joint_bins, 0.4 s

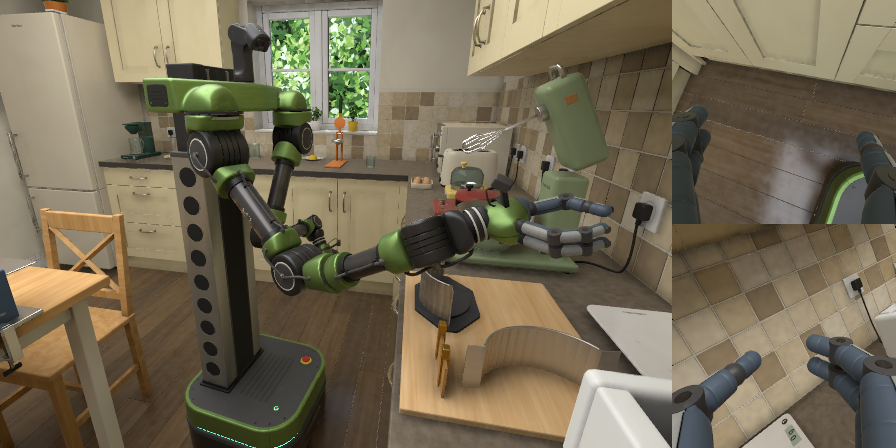R joints 20 44 78 83 -37 36, 867 -442 1153, 92 -34 17, -26 -89 -37, 40, tips 0 -29 145, 12 28 146, -12 28 147. L joints 87 -37 122 37 -102 9, 217 376 599, 47 36 -81, 32 -92 -23, 126, tips 0 75 145, 12 -74 147, -12 -74 147. Torso joints 442. Base. Camera 676 -995 1307, -31 89 -33, 94 33 1

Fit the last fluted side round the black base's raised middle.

142 137 125 98 62 159 81 128 128 128 128 128 128 128 128 128 128 128 128 128 128 128 255 128 128 128 128 128 128 128 128 128 128 128 128 128
